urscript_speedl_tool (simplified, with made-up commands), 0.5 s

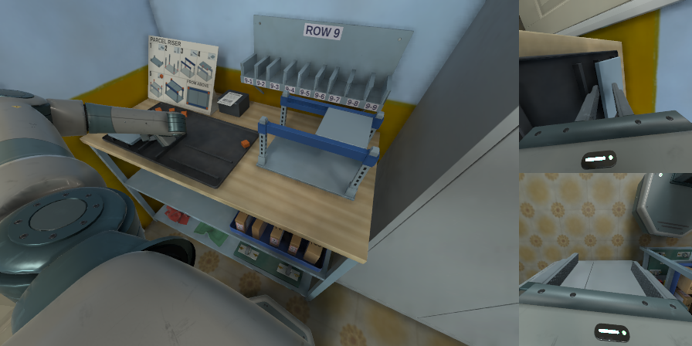R 582 533 -104, 0 100 0, -82 0 57, 128. L -495 502 660, -80 46 39, -41 -89 21, 32. Base. Head 34 49. Camera 1318, 0 75 66, 100 0 0

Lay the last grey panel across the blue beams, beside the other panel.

right: speedl(in_tool([0.000, 0.000, 0.000, 0.00, 0.00, 0.00]), a=5)
right: rq_move(0)
left: speedl(in_tool([0.001, 0.044, -0.015, -0.20, 0.00, -0.01]), a=5)
left: rq_move(191)
set_base([0.000, 0.000, 0.000])
set_head([0.00, 0.00])
